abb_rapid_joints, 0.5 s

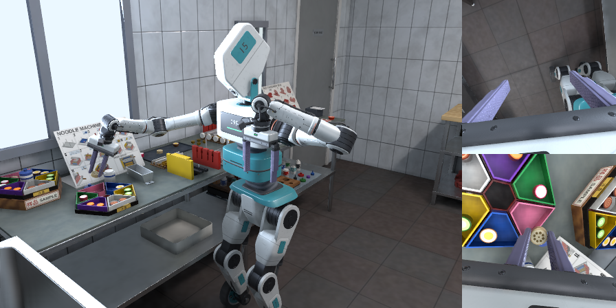R joints 72 39 -52 66 -135 99 -28, 636 -419 976, 25 -29 -92, 62 -68 38, 35. L joints 124 76 -90 126 117 -111 55, 300 319 1106, 0 0 -100, 0 -100 0, 128. Torso joints 372. Base. Camera 1223 1250 1626, -61 -72 -32, -76 65 0
T_ROB_R: MoveAbsJ [72.3,38.5,-51.8,66.3,-135.5,98.7,-28.0], vmax, fine, tool0;
T_ROB_R: g_MoveTo 34.7;
T_ROB_L: MoveAbsJ [123.7,76.0,-89.7,126.3,117.2,-111.0,55.5], vmax, fine, tool0;
T_ROB_L: g_MoveTo 128.0;
Set_torso [372.1];
Set_base [0.0,0.0,0.0];

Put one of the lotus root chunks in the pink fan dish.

T_ROB_R: MoveAbsJ [71.6,33.7,-54.2,57.5,-138.1,90.0,-30.0], vmax, fine, tool0;
T_ROB_R: g_MoveTo 33.6;
T_ROB_L: MoveAbsJ [123.6,76.1,-89.7,126.3,117.3,-111.0,55.4], vmax, fine, tool0;
